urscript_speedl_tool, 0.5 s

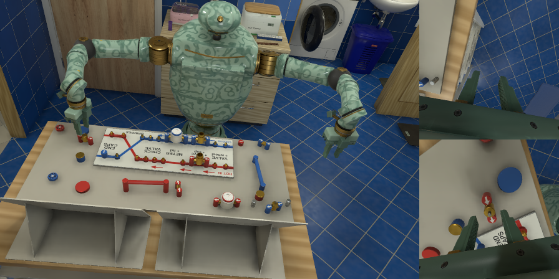R -413 954 1023, 1 100 0, 29 0 96, 41. L 562 872 900, 1 100 1, 100 -1 8, 34. Base. Camera 1045, 7 68 73, 99 -11 0

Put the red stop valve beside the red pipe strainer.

speedl(in_tool([-0.002, 0.000, 0.088, 0.00, 0.00, -0.03]), a=5) # right
rq_move(160) # right
speedl(in_tool([0.000, 0.000, 0.000, 0.00, 0.00, 0.00]), a=5) # left
rq_move(175) # left
set_base([0.000, 0.000, 0.000])
